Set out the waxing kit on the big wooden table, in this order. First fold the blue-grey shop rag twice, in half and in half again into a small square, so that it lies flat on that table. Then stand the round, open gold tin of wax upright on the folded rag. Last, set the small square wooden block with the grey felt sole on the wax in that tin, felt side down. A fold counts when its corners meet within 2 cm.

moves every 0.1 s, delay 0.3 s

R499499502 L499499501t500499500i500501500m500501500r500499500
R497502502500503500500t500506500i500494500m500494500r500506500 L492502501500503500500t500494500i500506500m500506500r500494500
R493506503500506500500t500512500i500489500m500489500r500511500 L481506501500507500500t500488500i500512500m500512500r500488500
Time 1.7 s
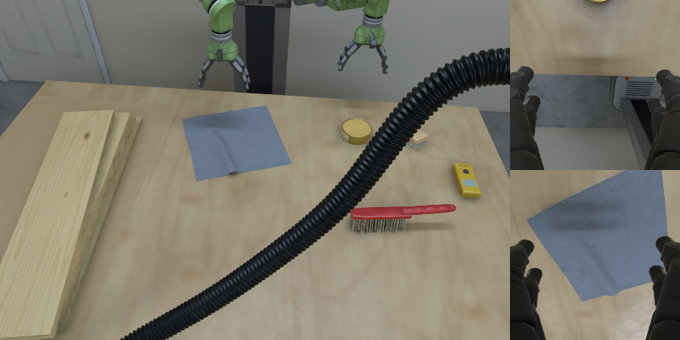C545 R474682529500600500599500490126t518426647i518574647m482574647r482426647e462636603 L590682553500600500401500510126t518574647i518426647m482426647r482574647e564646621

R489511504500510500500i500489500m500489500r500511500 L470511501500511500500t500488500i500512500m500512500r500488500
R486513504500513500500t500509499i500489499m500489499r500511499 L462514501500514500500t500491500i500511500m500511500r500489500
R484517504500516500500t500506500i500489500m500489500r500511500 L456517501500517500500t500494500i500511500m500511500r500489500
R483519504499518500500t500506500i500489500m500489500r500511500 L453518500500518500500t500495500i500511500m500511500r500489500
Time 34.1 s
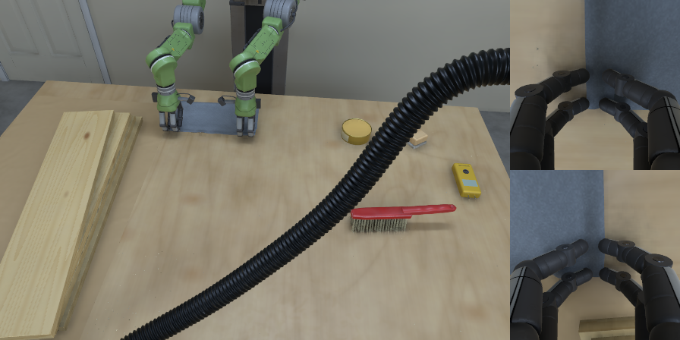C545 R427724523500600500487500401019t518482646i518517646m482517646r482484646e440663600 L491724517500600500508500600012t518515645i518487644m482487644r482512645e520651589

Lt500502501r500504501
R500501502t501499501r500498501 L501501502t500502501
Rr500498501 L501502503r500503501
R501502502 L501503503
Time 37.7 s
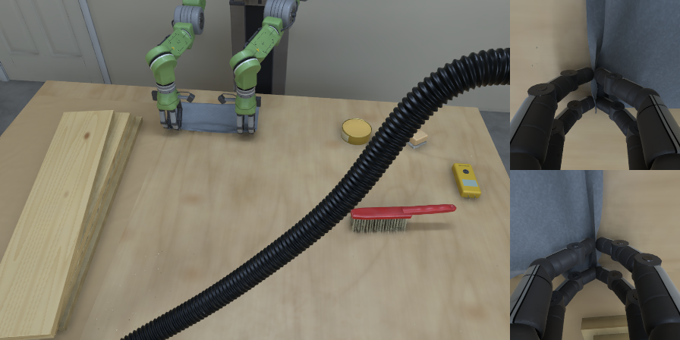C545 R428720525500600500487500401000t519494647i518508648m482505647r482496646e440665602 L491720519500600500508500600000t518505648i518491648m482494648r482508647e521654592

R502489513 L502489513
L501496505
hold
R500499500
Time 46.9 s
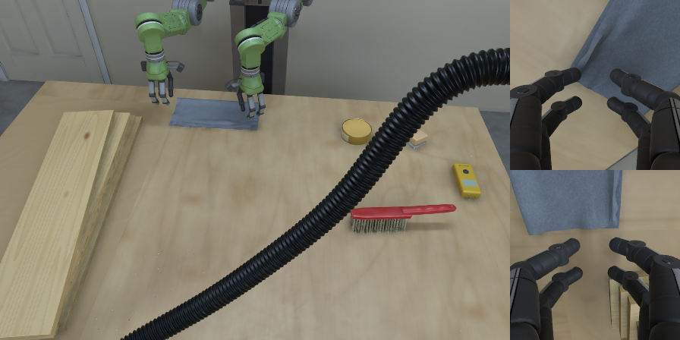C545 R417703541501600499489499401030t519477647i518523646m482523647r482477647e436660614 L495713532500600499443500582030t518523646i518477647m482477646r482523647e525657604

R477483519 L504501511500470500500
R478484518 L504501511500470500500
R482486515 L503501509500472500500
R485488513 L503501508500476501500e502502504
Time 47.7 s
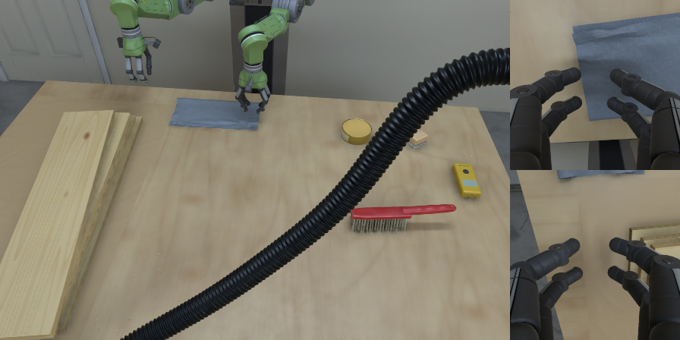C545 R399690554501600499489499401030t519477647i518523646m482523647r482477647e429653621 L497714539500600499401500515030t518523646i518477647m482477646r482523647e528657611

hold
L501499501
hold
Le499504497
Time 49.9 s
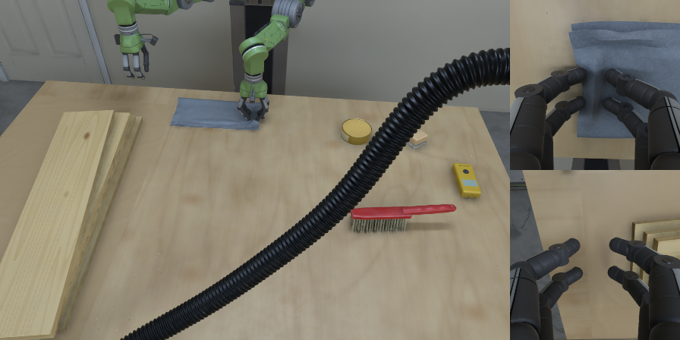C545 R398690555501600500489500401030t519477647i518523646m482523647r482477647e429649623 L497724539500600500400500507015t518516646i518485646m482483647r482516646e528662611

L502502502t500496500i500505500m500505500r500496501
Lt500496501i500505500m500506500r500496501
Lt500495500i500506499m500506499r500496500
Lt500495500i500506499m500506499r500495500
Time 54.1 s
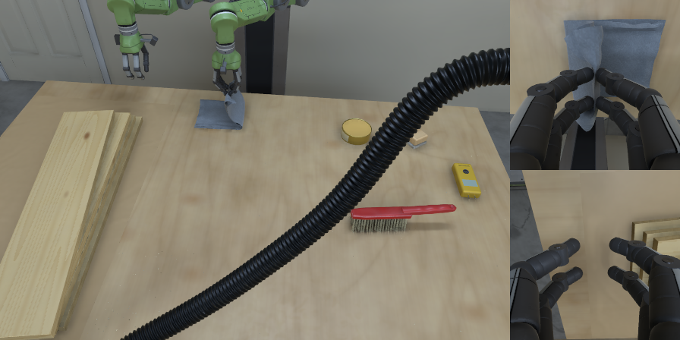C545 R398690555500600500489500401030t519477647i518523646m482523647r482477647e429650623 L471700541501600501400501509000t518507647i518491648m482492647r482508647e513643605

L481531502
L486531502
L491526501
L495519501
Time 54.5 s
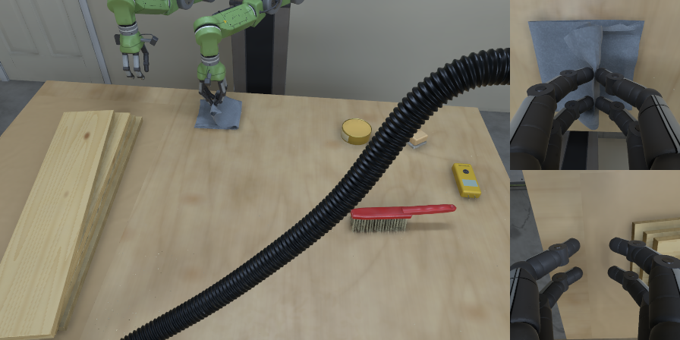C545 R398690555500600500489500401030t519477647i518523646m482523647r482477647e429650623 L461711541501600501400501509000t518507647i518491648m482492647r482508647e506646603

Re499499498 L499509502e498509500
L501503502
hold
hold
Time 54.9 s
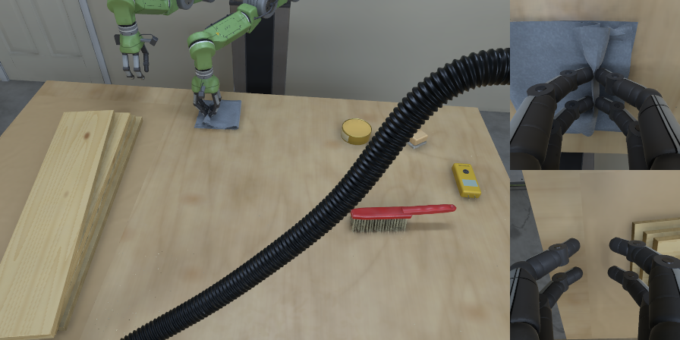C545 R398690555501600500489500401030t519477647i518523646m482523647r482477647e429649623 L456721541500600501400500509000t518507647i518491648m482492647r482508647e504648602

L502499501t500475485i500537476m500536477r500466478
Lt500492495i500519490m500518490r500484491
L502498502t500531504i500477503m500476503r500525504
L502496502t500550502i500451501m500451502r500550502
L502485501t500557499i500437498m500439498r500562498
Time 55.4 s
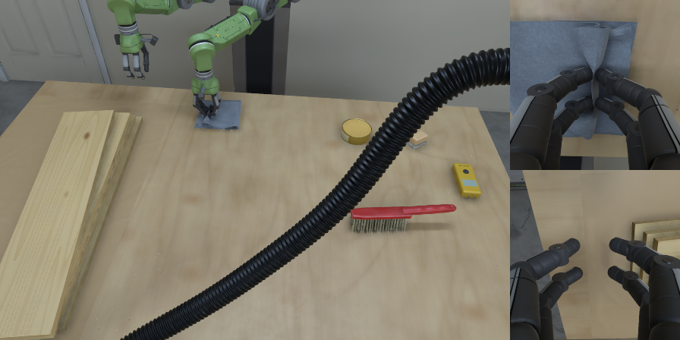C545 R398690555501600500489500401030t519477647i518523646m482523647r482477647e429649623 L456721541500600500400500509000t518507647i518491648m482492648r482508647e504649602

L505475500499499500500i500456496m500456496r500544496
L519473498t500518496m500479495r500521495
L536478496500500500500i500495498m500494498r500505498
L548486493t500502500r500501500
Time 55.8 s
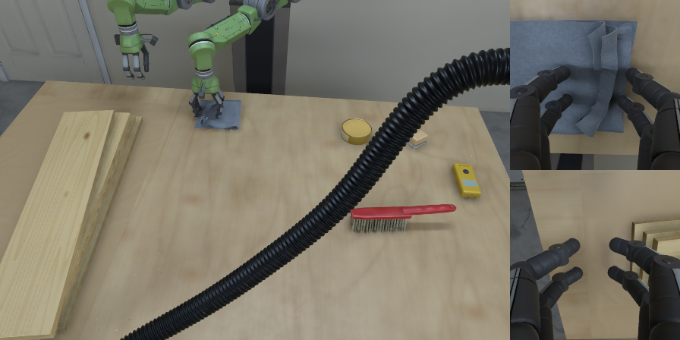C545 R398690555501600500489500401030t519477647i518523646m482523647r482477647e429649623 L457717541500600500400500509097t518557649i518445650m482446650r482555650e505647603

Re499499498 L554493491e528511501
L556497490t500498500e527511500
L555498490e526508499
L554498491t500499500e525506499
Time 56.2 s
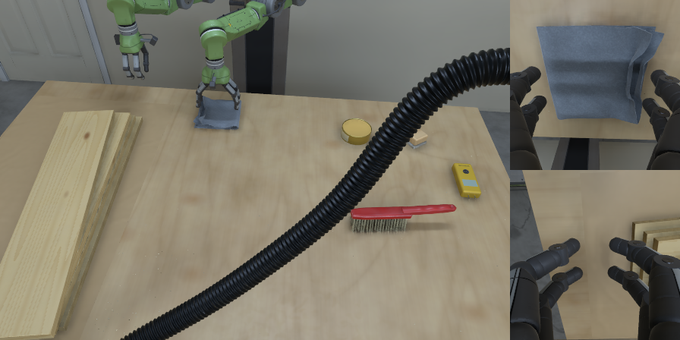C545 R398690555501600500489500401030t519477647i518523646m482523647r482477647e429649623 L475710538499600499400500508119t518568647i518434646m482434646r482567646e516650605

L555498491e525506498
L555497491e524505497
L555497491
L555498491500501499500
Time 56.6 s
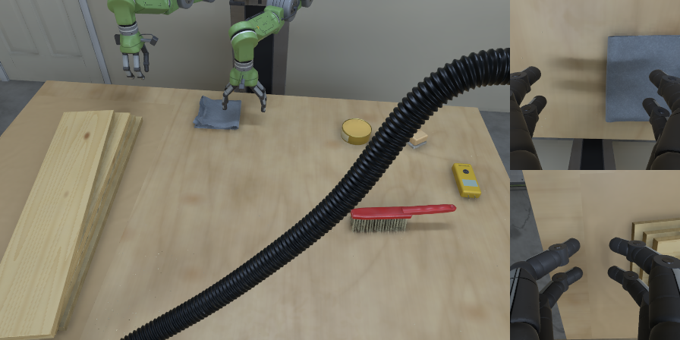C545 R398690555501600500489500401030t519477647i518523646m482523647r482477647e429649623 L495709534499600500400499508117t518566647i518434646m482434646r482567647e527654605

L555498490
L555497490
L554497491
Re500499498 L554497491e522501491
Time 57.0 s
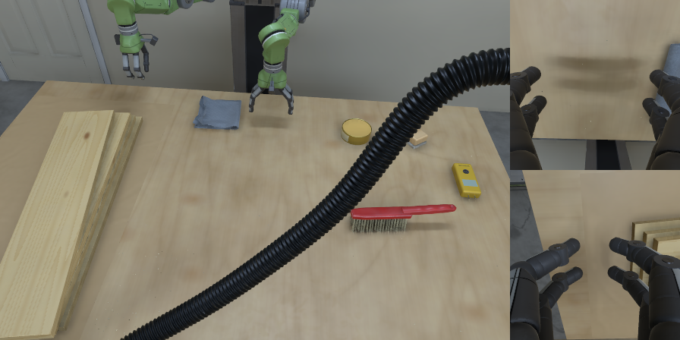C545 R398690555501600500489500401030t519477647i518523646m482523647r482477647e429649623 L518708530500600500400500509117t518567647i518434646m482434646r482567647e537655605

L554497491
L554497491
L554497491
L554497491
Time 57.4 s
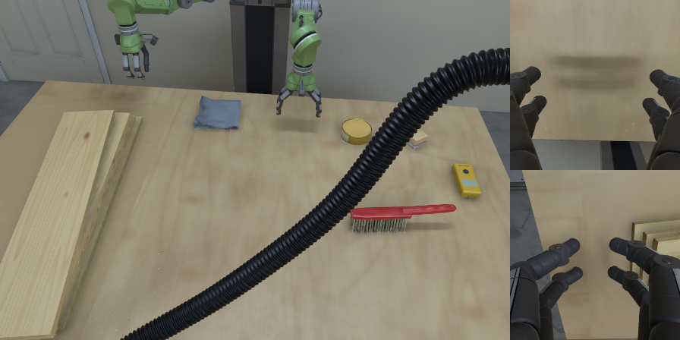C545 R398690555501600500489500401030t519477647i518523646m482523647r482477647e429649623 L542707525500600500400500509117t518567647i518434646m482434646r482567647e547655601

L554497491
L551497492
L546497492
L538497494
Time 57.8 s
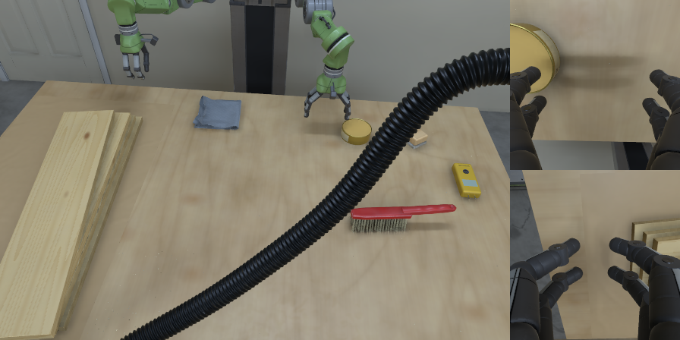C545 R398690555500600500489500401030t519477647i518523646m482523647r482477647e429649623 L565706521500600500400500509117t518567647i518434646m482434646r482567647e558651597

L528498496
L515498498
hold
L499499502
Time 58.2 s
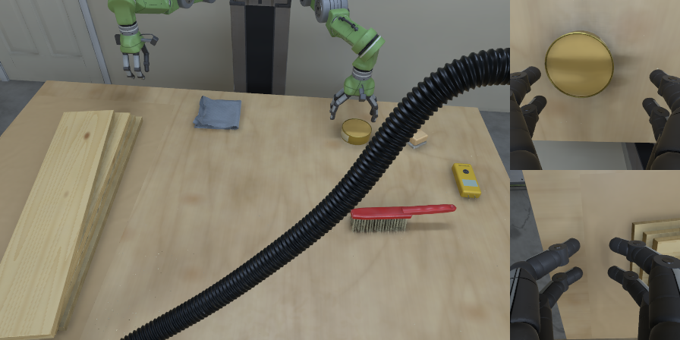C545 R398690555500600500489500401030t519477647i518523646m482523647r482477647e429649623 L585706517500600500400500509117t518567647i518434646m482434646r482567647e566647592

hold
R502500501
R511502499 L500499501
R523505496
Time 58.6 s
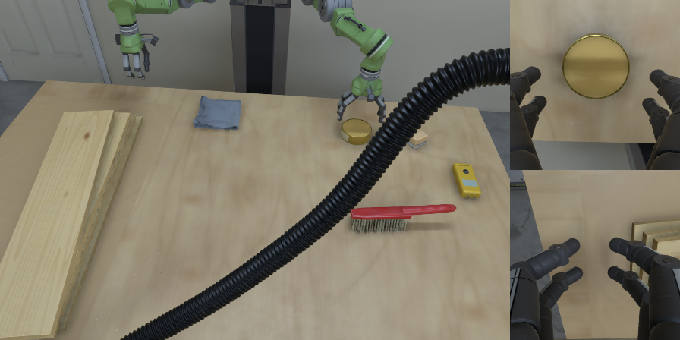C545 R398690555500600500489500401030t519477647i518523646m482523647r482477647e429649623 L586706517500600500400500509117t518567647i518434646m482434646r482567647e567647592

R535507493
R543509491e518507497
R550512489
R555513488500499500500
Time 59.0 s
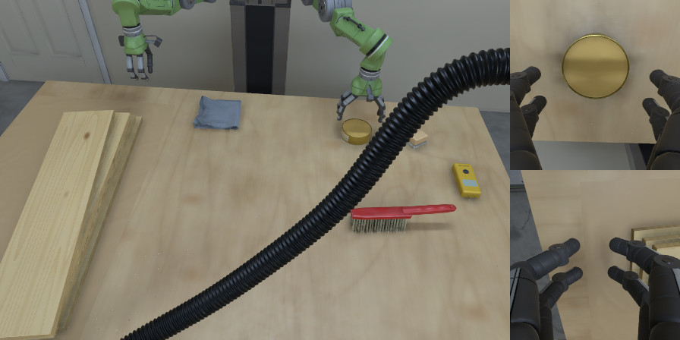C545 R405691554500600500489500401030t519477647i518523646m482523647r482477647e433651623 L586705516500600500400500509117t518567647i518434646m482434646r482567647e567647592

R557514488
R557513488
R557513488
R556514488e522507489
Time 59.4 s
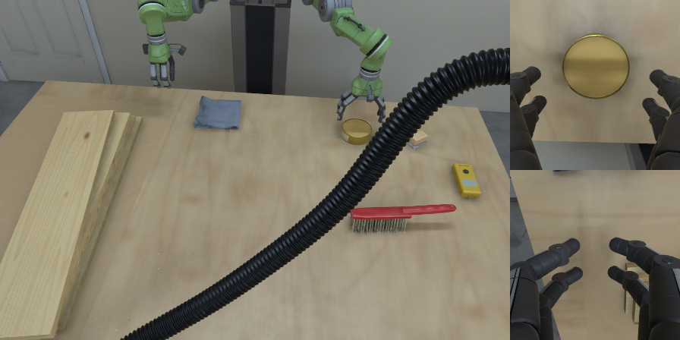C545 R430697548500600500490500400030t519477647i518523646m482523647r482477647e442656621 L586706516500600500400500509117t518567647i518434646m482434646r482567647e567647592

R552519489
R547525490499499499500e511506494 Le500505498
R533532494
R518535498
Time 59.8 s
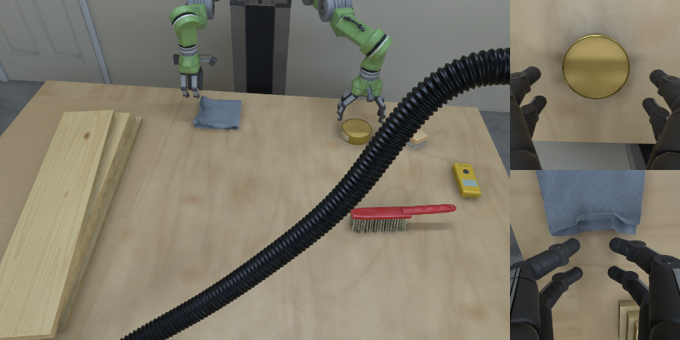C545 R451703543499600500490500400030t519477647i518523646m482523647r482477647e452660617 L586706516500600500400500509117t518567647i518434646m482434646r482567647e567647592

R507530500
R501522501
R495512502
R490504502
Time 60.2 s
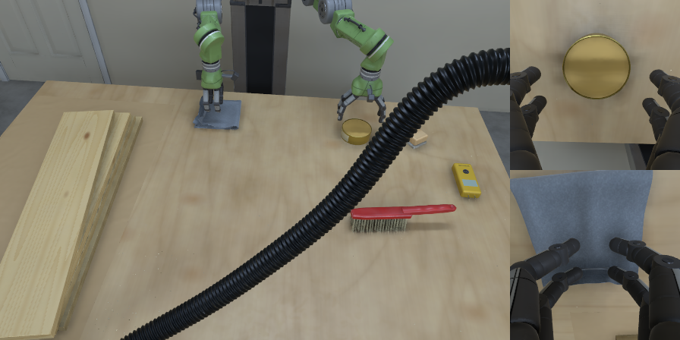C545 R464718540500600500491500400030t519477647i518523646m482523647r482477647e456665617 L586706516500600500400500509117t518567647i518434646m482434646r482567647e567649592

R487500502
R486499503
R486499503
R487500503
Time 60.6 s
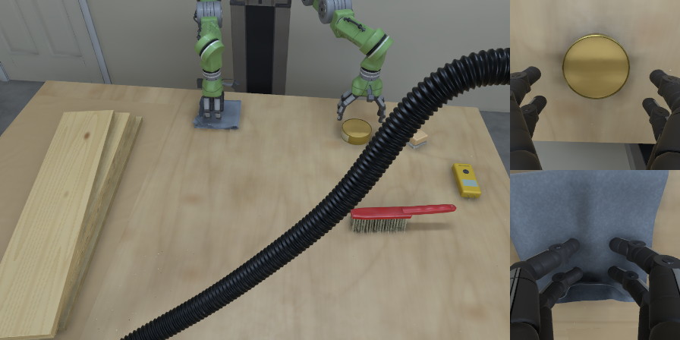C545 R462722540500600500491500400030t519477647i518523646m482523647r482477647e455667617 L586706516500600500400500509117t518567647i518434646m482434646r482567647e567648592

R489503502
R491505502
R494503502
R497501501
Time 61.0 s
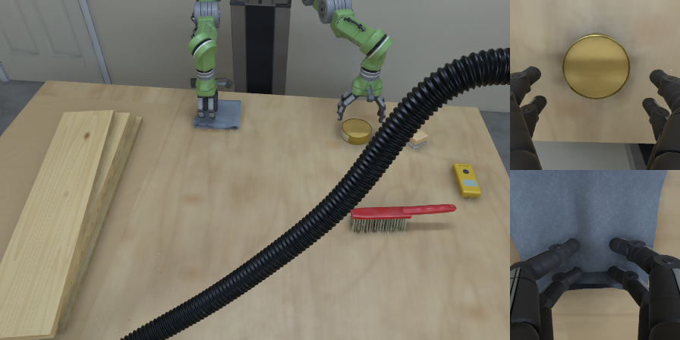C545 R456722541500600500491500400030t519477647i518523646m482523647r482477647e453668618 L586706516500600500400500509117t518567647i518434646m482434646r482567647e567648592

hold
hold
Rm500501500
R499501501
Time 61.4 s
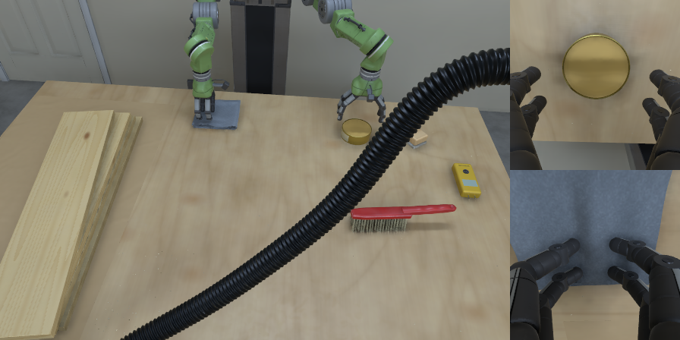C545 R455723541500600500491500400030t519477647i518523646m482522647r482477647e452668618 L586706516500600500400500509117t518567647i518434646m482434646r482567647e567648592

R499502501
R499502502
R499502502
R499503501
Rm500501500
hold
Ri500500501
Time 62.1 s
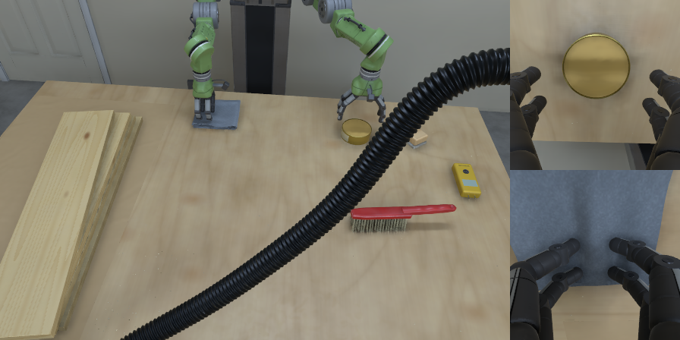C545 R455723541500600499491499400030t519477647i518523646m482522646r482477646e452668618 L586706517500600500400500509117t518567647i518434646m482434646r482567647e567648592

R499502502m500502501
hold
hold
R499503502
Rt499501500
Rr500500501
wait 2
Rm500502501
hold
Rt501499501
R499503501
R499498501t501499500r500499500
R499492501
R497484502500500500500
R491476503m500499500
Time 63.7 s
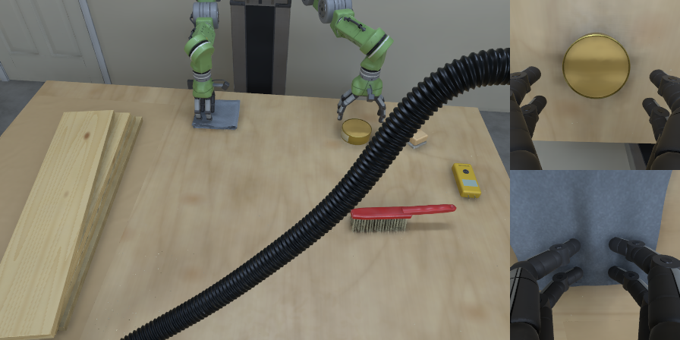C545 R455723541500600500491500400030t519477647i518523647m482523647r482477647e452668618 L586706517500600500400500509117t518567647i518434646m482434646r482567647e567648592

R484473503m500499499
R479475504
R476479504
R479483503
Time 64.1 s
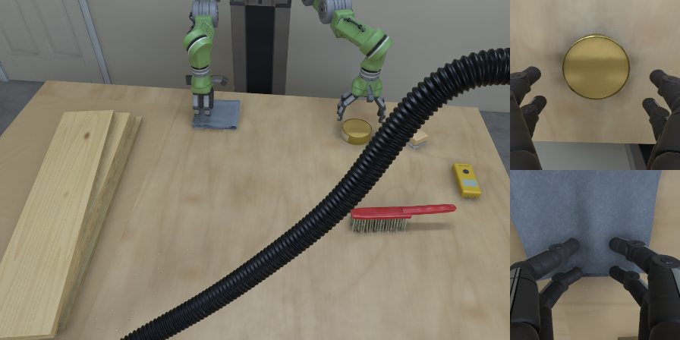C545 R452716541500600499491499400031t519477647i518523647m482524647r482477647e451664618 L586706516500600500400500509117t518567647i518434646m482434646r482567647e567648592

R484487502
R492493502
hold
hold
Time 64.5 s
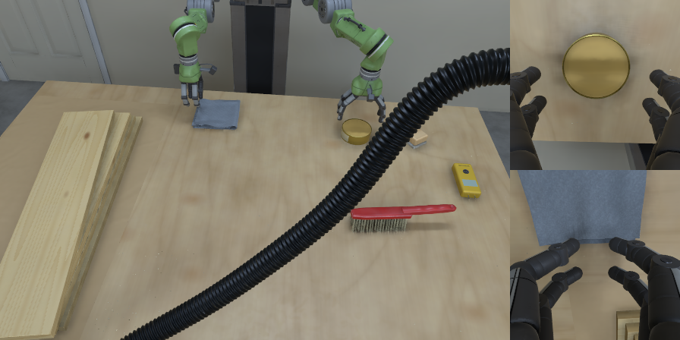C545 R443707542500600500491500400031t519477647i518523647m482523646r482477647e447660618 L586706516500600500400500509117t518567647i518434646m482434646r482567647e567648592

hold
R489492502 L499509500500501500500
R478484504 L498520498
R468477505 L498528498
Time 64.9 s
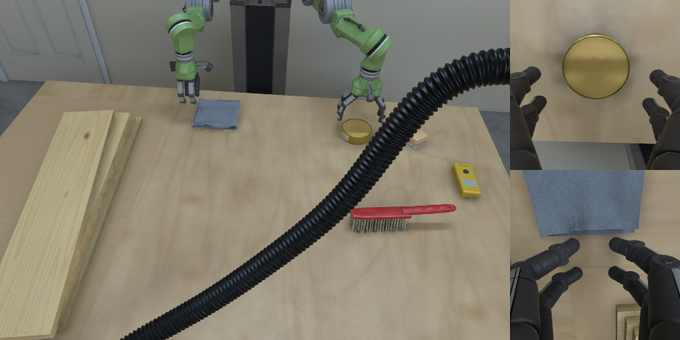C545 R442706542500600500491500400031t519477647i518523647m482523646r482477647e447660618 L586706516500600500400500509117t518567647i518434646m482434646r482567647e567648592

R461474507 L498531499
R455477512e482481502 L499527500
R451483517e480484506 L499520501e500509497
R450489521 L499509502e500507498
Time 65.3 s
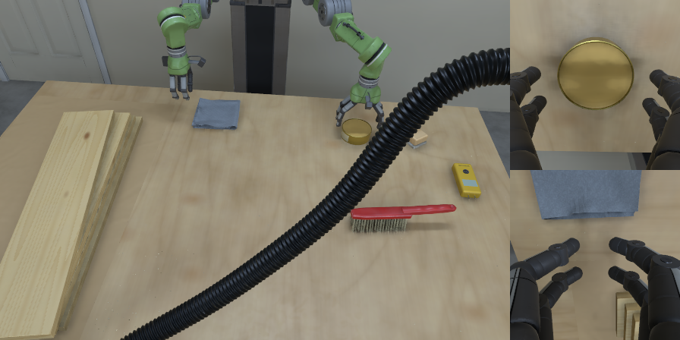C545 R430698544500600499491500400031t519477647i518523647m482523646r482477647e442655618 L586717515500600500401500510117t518567647i518434646m482434646r482567647e567652590

R450491523 L499503503
R453492522
R457494519
R467495515
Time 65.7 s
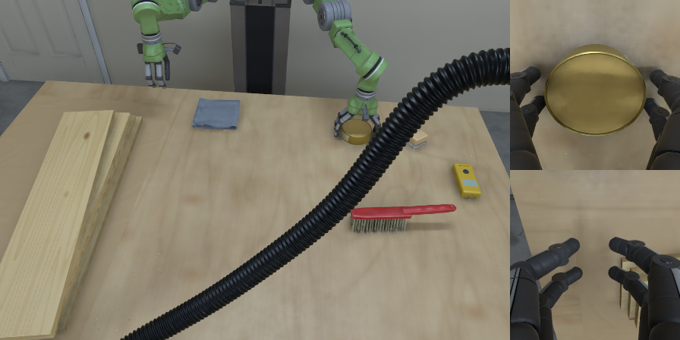C545 R409692551501600499491499400031t519477647i518523647m482523646r482477647e434650622 L586722515500600500401500510117t518567647i518434646m482434646r482567647e567655590

R476495511
R488497506
R496498503
hold
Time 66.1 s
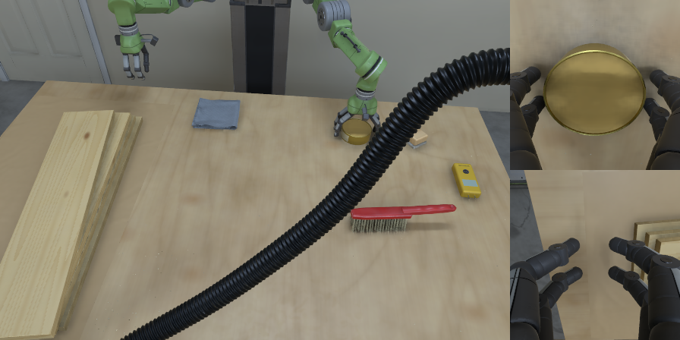C545 R395690557501600500491500400031t519477647i518523647m482523646r482477647e427648625 L586722515500600500401500510117t518567647i518434646m482434646r482567647e567655590

hold
R501500501
hold
hold
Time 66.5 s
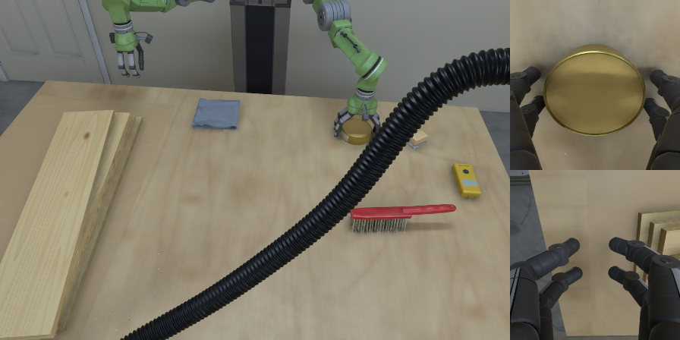C545 R393690558500600500491500400031t519477647i518523647m482523646r482477647e427647625 L586722515500600500401500510117t518567647i518434646m482434646r482567647e567655590

R500500501 L499499502
hold
hold
hold
Lt500495500i500506500m500505500r500495500
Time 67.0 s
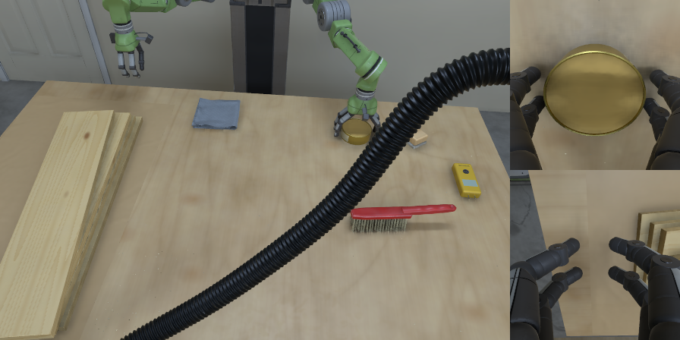C545 R393690558500600500491500400031t519477647i518523647m482523646r482477647e427648625 L585722515500600500401500510117t518567647i518434646m482434646r482567647e566655591

hold
Li500506500m500505500
Lt500498500i500506500m500505500r500496500
Lt500498500i500506500m500505500r500496500
Lt500498500i500506500m500505500r500496500
Lt500497500i500506500m500505500r500496500
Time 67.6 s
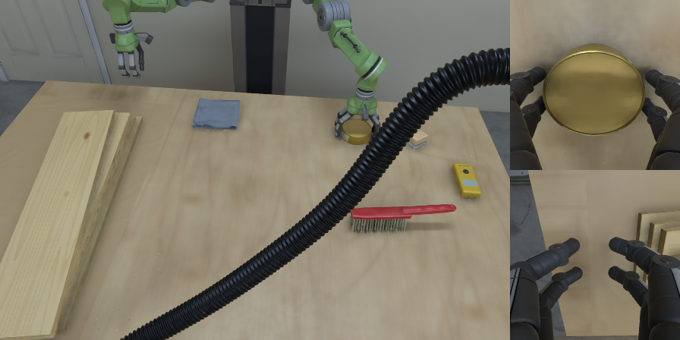C545 R393690558500600500491500400031t519477647i518523647m482523646r482477647e427648625 L585722515500600500401500510105t518562647i518441646m482439646r482561647e566655591

Lt500497500i500506500m500506500r500495500
Lt500496500i500501500m500506500
Lt500496500m500506500r500495500
Lt500496500m500501500r500501500
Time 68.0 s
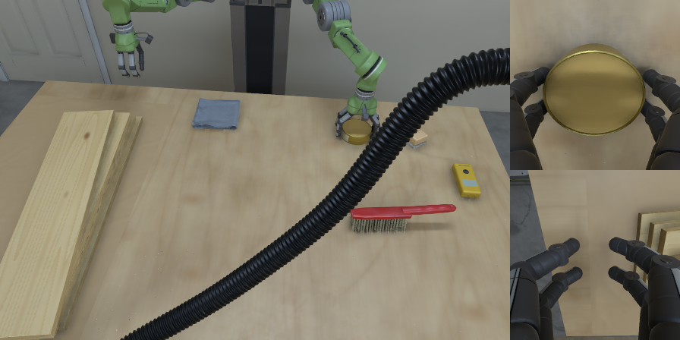C545 R393690558500600500491500400031t519477647i518523647m482523646r482477647e427648625 L585723515500600500401500510096t518558647i518447646m482445646r482557647e567655591

Lt500496500r500501500
Lt500496500
Lt500495501i500511501m500512501r500489501
Lt500488500i500522499m500523499r500478500
Lt500481500i500530498m500532498r500470499
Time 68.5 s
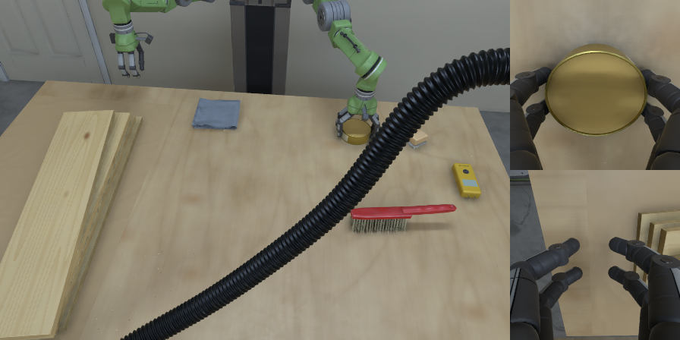C545 R393690558500600500491500400031t519477647i518523647m482523646r482477647e427648625 L585723515500600500401500510091t518554647i518447646m482446646r482556647e566655591

Lm500530497r500471498
Li500526498
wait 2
L499487502
L498475502
L491463503
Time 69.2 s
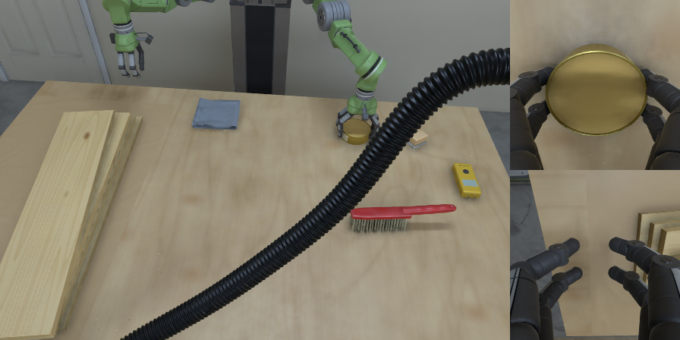C545 R393690558500600500491500400031t519477647i518523647m482523646r482477647e427648625 L585722515500600500401500510087t519553647i518450647m482449647r482554647e566655591

L481460506501500501500
L467466509
L456478511
L450490513
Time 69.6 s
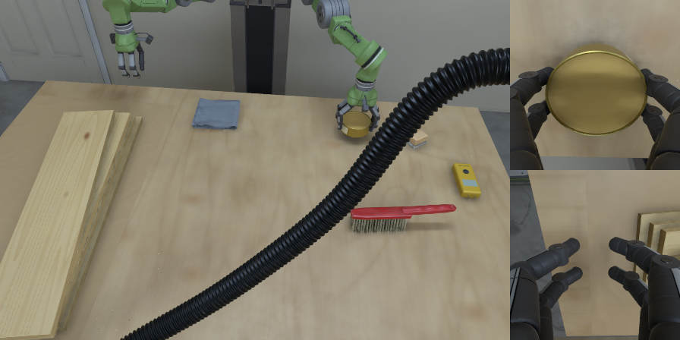C545 R393690558500600500491500400031t519477647i518523647m482523646r482477647e427648625 L580708516500600500401500510087t519553647i518450647m482449647r482554647e564651592

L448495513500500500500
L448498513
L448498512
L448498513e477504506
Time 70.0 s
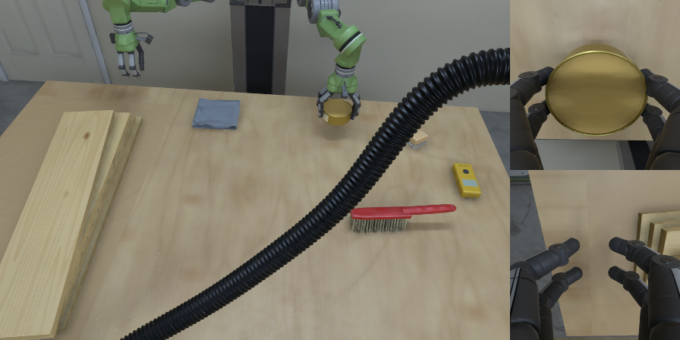C545 R393690558500600500491500400031t519477647i518523647m482523646r482477647e427648625 L559705521500600500401500510087t519553647i518450647m482449647r482554647e555652597

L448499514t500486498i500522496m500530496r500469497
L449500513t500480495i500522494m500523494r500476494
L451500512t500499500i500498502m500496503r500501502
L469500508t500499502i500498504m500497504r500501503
